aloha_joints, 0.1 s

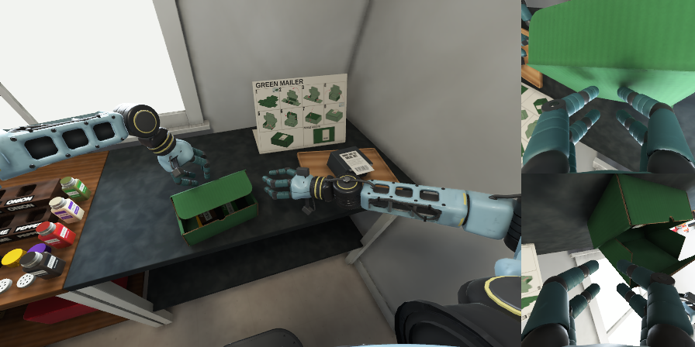R joints 45 73 -75 116 -30 2 21, 511 -155 144, 64 69 -34, -64 72 27, 22, tips 18 -19 131, 19 19 131, -19 19 131, -19 -19 131. L joints 103 27 -112 79 118 -58 -37, 559 50 180, 7 -37 -93, -17 91 -37, 23, tips 18 19 131, 19 -20 131, -19 -19 131, -19 19 131. Torso joints 713. Base. Head -15 47. Camera 131 -22 612, 66 -18 -73, -26 -97 0
[1.800, 0.464, -1.960, 1.377, 2.062, -1.015, -0.638, 0.20, 0.018, 0.019, 0.131, 0.019, -0.020, 0.131, -0.019, -0.019, 0.131, -0.019, 0.019, 0.131, 0.784, 1.274, -1.306, 2.021, -0.516, 0.036, 0.362, 0.20, 0.018, -0.019, 0.131, 0.019, 0.019, 0.131, -0.019, 0.019, 0.131, -0.019, -0.019, 0.131, 0.713, 0.000, 0.000, 0.000, -0.261, 0.820]

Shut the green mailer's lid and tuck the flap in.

[1.797, 0.472, -1.965, 1.394, 2.054, -1.003, -0.630, 0.22, 0.018, 0.021, 0.131, 0.019, -0.020, 0.131, -0.019, -0.019, 0.131, -0.019, 0.020, 0.131, 1.380, 1.254, -1.817, 1.936, -0.674, 0.261, 0.807, 0.20, 0.018, -0.019, 0.130, 0.019, 0.019, 0.131, -0.019, 0.020, 0.131, -0.019, -0.019, 0.131, 0.713, 0.000, 0.000, 0.000, -0.260, 0.820]
